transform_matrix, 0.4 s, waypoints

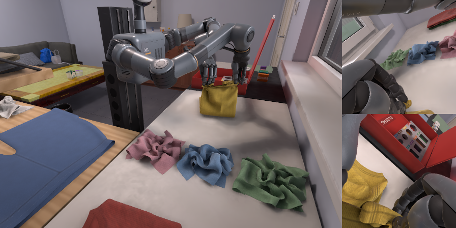R 579 15 919, 9 -22 -97, -9 97 -23, 0, tips 16 44 121, 24 57 124, 6 57 124, -13 53 121. L 448 -46 914, 7 -22 -97, -68 71 -20, 0, tips 16 -46 121, 24 -57 125, 6 -58 123, -13 -53 121. Base. Camera 726 -876 1199, -43 77 -47, 87 49 0
right matrix: -0.991 -0.092 0.093 0.579 -0.110 0.970 -0.217 0.015 -0.070 -0.225 -0.972 0.919; gripper: 0.000; thumb: 0.016 0.044 0.121; index: 0.024 0.057 0.124; middle: 0.006 0.057 0.124; ring: -0.013 0.053 0.121
left matrix: -0.731 -0.679 0.069 0.448 -0.675 0.705 -0.215 -0.046 0.097 -0.204 -0.974 0.914; gripper: 0.000; thumb: 0.016 -0.046 0.121; index: 0.024 -0.057 0.125; middle: 0.006 -0.058 0.123; ring: -0.013 -0.053 0.121
base: 0.000 0.000 0.000

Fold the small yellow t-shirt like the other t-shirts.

right matrix: -0.989 -0.086 0.117 0.560 -0.115 0.957 -0.265 0.050 -0.089 -0.276 -0.957 0.899; thumb: 0.022 0.071 0.106; index: 0.022 0.039 0.116; middle: 0.006 0.048 0.120
left matrix: -0.732 -0.675 0.094 0.428 -0.671 0.692 -0.266 -0.011 0.115 -0.258 -0.959 0.894; thumb: 0.021 -0.073 0.105; index: 0.022 -0.037 0.115; middle: 0.006 -0.049 0.119
base: -0.001 0.000 -0.001
